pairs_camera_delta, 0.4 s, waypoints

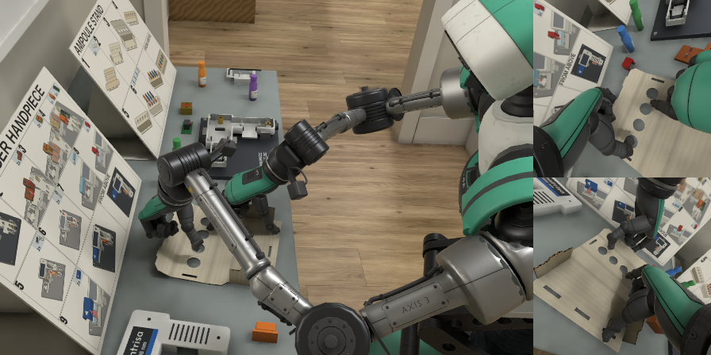R -47 97 1006, -6 79 62, -100 -4 -4, 77, tips 17 -16 121, 13 109 122, 6 44 74, -10 40 66, -22 39 60. L -154 116 955, 18 85 49, 73 22 -65, 42, tips 15 -9 117, 14 -88 118, 6 -44 74, -10 -40 66, -22 -39 59. Base. Camera 723, 6 -78 -63

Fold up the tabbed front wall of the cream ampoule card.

R: position x=-1 y=+10 z=+10 rotation rx=+0.3 ry=+2.0 rz=-2.2 grip=-2 thumb thumb_x=-1 thumb_y=+0 thumb_z=+0 index index_x=+4 index_y=-6 index_z=+2 middle middle_x=+0 middle_y=+0 middle_z=+0 ring ring_x=+0 ring_y=+0 ring_z=+0 little little_x=+0 little_y=+0 little_z=+0 | L: position x=+10 y=-5 z=-6 rotation rx=+4.2 ry=-2.6 rz=+3.7 grip=-3 thumb thumb_x=+0 thumb_y=+0 thumb_z=+0 index index_x=+1 index_y=+5 index_z=+0 middle middle_x=+0 middle_y=+1 middle_z=+0 ring ring_x=+0 ring_y=-1 ring_z=+0 little little_x=+1 little_y=+0 little_z=-1 | base forward=+0 left=+0 turn_left=+0.0
